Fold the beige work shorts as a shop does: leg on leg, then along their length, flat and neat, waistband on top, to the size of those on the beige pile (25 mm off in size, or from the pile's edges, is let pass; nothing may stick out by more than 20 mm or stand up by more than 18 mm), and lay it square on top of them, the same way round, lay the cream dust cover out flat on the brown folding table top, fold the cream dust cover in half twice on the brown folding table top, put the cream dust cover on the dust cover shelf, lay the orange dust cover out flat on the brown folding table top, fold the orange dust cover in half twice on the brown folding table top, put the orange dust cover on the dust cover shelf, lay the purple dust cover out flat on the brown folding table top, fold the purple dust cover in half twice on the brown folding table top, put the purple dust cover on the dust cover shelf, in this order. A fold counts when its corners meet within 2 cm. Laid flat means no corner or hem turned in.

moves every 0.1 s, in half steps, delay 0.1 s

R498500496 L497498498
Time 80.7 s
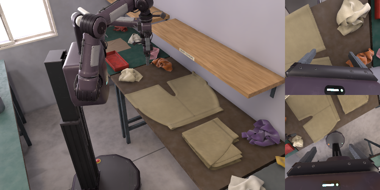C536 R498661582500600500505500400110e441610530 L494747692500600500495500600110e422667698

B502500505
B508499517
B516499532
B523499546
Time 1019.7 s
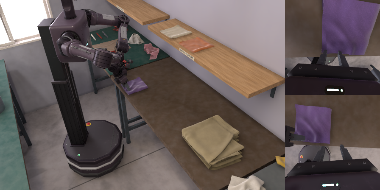C536 R456776649530594515557495418050e437672573 L446788685503600492540492409036e449696760

L494504508
L495508512
L495510514502500500500
L497508512
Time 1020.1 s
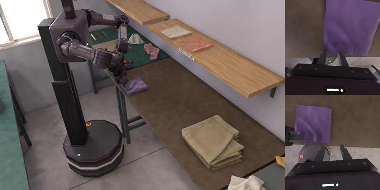C536 R456776649530594515557495418050e437672573 L445790687502600494540494409036e449697761

L498504508502500502500
L498502504
L498502500
L498506500
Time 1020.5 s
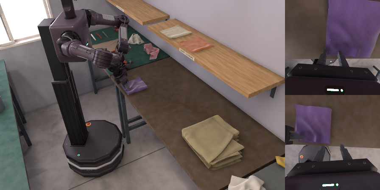C536 R456776649530594515557495418050e437672573 L445791688501600495540495409036e448697761

L498508500
L498508500
L500506500
L498506500
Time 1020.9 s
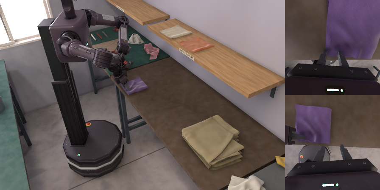C536 R456776649530594515557495418050e437672573 L446793688501600495540495409036e448698761

L498506500
L498506502
L498504502
hold
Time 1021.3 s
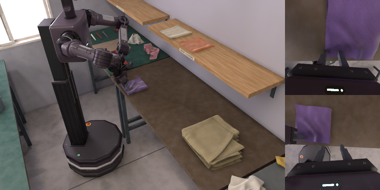C536 R456776649530594515557495418050e437672573 L445794688501600495540495409036e448698761

L498502502500500500496
hold
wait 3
L498502500
L498502500500500500496
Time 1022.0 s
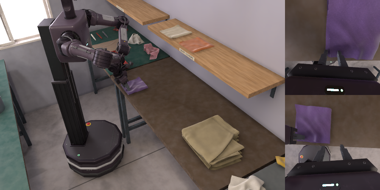C536 R456776649530594515557495418050e437672573 L445794688501600495540495409032e448698761

L496502502
L496502504500500500496
L496502504
L496502504
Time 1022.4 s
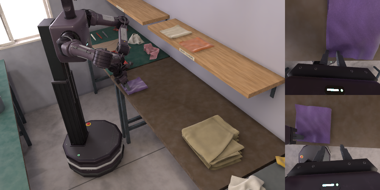C536 R456776649530594515557495418050e437672573 L445794688501600495540495409025e448698761

L494502506
L494502506
L496502506
hold
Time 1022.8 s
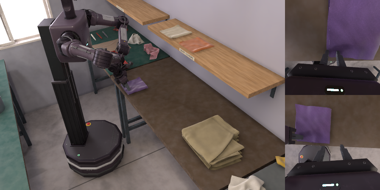C536 R456776649530594515557495418050e437672573 L445794689501600495540495409025e448698762

L496498504
L496492502
L498484502
L498478502
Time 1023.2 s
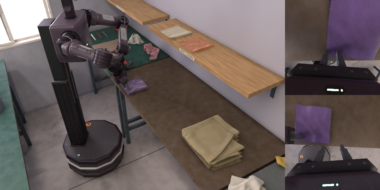C536 R456776649530594515557495418050e437672573 L445793689501600495540495409025e448698762

L498476502
L498476504500500498500
L499478510
L497480512
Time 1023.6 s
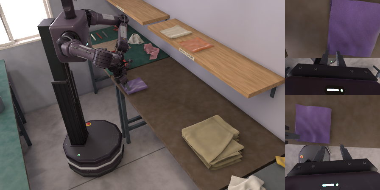C536 R456776649530594515557495418050e437672573 L445788690502600495540494409025e448695764

L497480514498500500500
L497482516
L497484518
L497486518e495486518
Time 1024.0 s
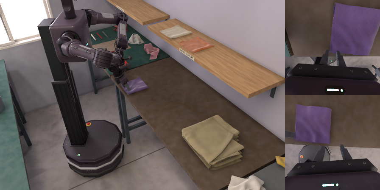C536 R456776649530594515557495418050e437672573 L444784694502600494540494409025e446693769

Re502496502 L497490512e499486514
L496494508
hold
hold
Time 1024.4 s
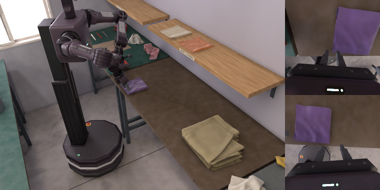C536 R456776649530594515557495418050e437671573 L444782696502600494540494409025e446691770

hold
hold
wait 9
R500498496502500500500 L500500496498500498500
R502498492504500500500 L500504492496500496496
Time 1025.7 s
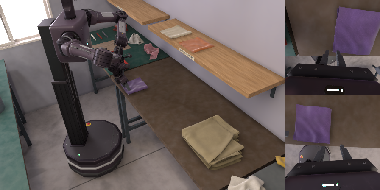C536 R456776648530594516557496418050e436671572 L444782696502600493540493409025e445691771

R503498488504500500500 L497508488494500496500
R505498482504498502500e476506469 L497510484492500496493
R507498480506498504500 L499512484494500496500
R507498482 L499514486494500498493
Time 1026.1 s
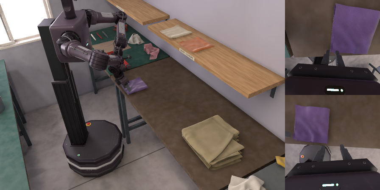C536 R458775645529594519558500418050e431672566 L444785693505599488540488409018e444693771

R507498482504500502500 L499516488494500498500
R507500482506500502500e470510472 L500518492
R507500482506500502500e468514472 L500518494498500498500
R507498482504498502500e475510477 L500518494
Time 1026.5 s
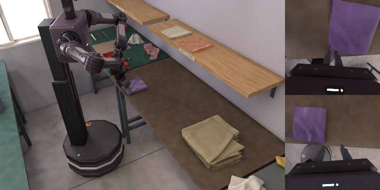C536 R460775641527593523558504418050e425674560 L444789690505599486540485410012e444696771

R505498486502498502500 L500514496
R502500494502500502500 L498510500
R502498498 L498506502
L498504502
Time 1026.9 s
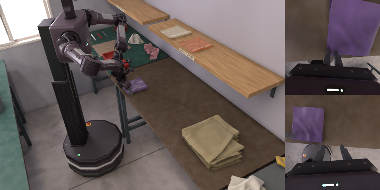C536 R461775638526593525558506419050e422674559 L445791690506599485540484410012e444697770

L498506502
L498508502
L498508502
L498506500
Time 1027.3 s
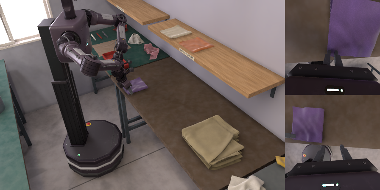C536 R461775638526593525558505419050e422674558 L445793690506599485540484410012e443698770

L498504500
L498504500
hold
R498500500
L498502498
L500502496
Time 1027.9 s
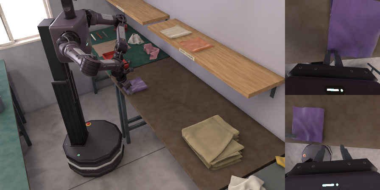C536 R461775638526593525558505419050e422674558 L445793690506599486540484410012e443698770

L500502494
L500502492
L500502492
L500502492
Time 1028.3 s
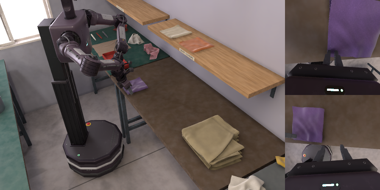C536 R461775638526593525558505419050e422674558 L445793689506599486540485410012e444698769

L502502492
L501502490
L499502490
L500502492
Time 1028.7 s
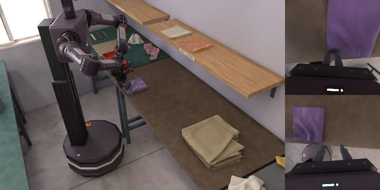C536 R461775638526593525558505419050e422674558 L445793688506599486540485410012e445699768

L500502492
L500502492
L500502494
L500502496
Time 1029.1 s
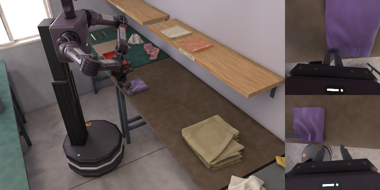C536 R461775638526593525558505419050e422674558 L446793686506599486540485410012e445699766

hold
L498502498498500500509
hold
hold
